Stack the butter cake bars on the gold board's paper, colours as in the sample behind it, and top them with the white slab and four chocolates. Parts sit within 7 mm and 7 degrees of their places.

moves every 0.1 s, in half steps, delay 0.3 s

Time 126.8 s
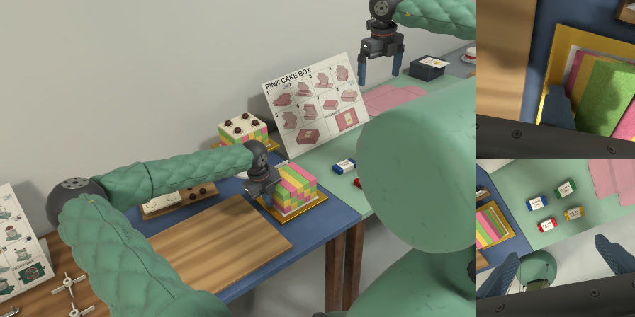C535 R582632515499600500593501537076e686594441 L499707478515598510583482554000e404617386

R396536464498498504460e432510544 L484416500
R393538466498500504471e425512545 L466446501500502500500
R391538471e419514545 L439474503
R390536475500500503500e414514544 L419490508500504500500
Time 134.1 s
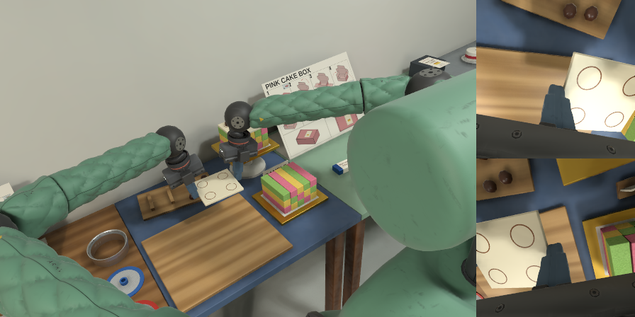C535 R481689487485599493587516547000e616616467 L449689469514599508587484547000e381608358

R607502515499494501500e583512485 L622502518502496496500e558514574
R605496525499494501500e579502484 L622496526503494497500e563508580
R602506525e572516482 L617504527501496499500e567518579
R589496531499496501500e559508482 L604496533501496499500e568512574
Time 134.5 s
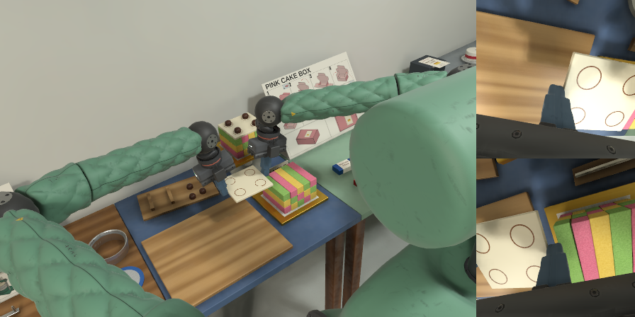C535 R503687488485599492585517550000e637615464 L472687469513599508585485550000e389606369

R575504527e546512486 L589502531e563518565
R554504522499496501500 L566502527502498496500e551520551
R534502515e516510494 L547502520
R512500505 L525502510
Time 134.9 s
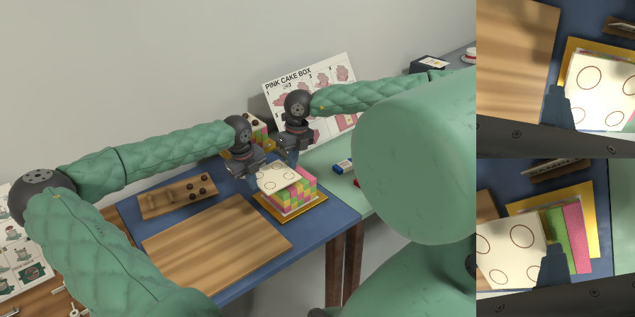C535 R524688495485599492583517553000e652617460 L493689475513599508584485553000e401607383

hold
R493492495 L505492503
hold
R493498493
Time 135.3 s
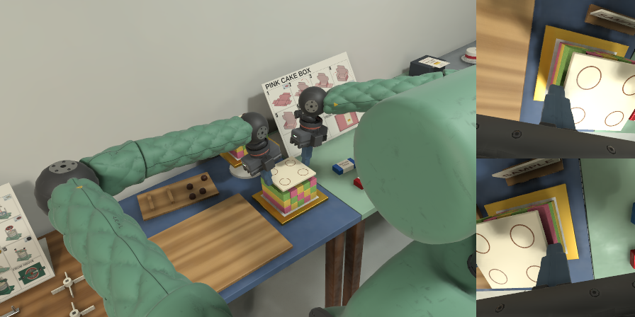C535 R531690499486599491583517553000e656617458 L501690479513599508583484553000e405609387

R492506491 L504504499
R489516491 L503514497e508516509
R491516492e481522506 L501518499
R492510494e484522506 L503512500e509516508
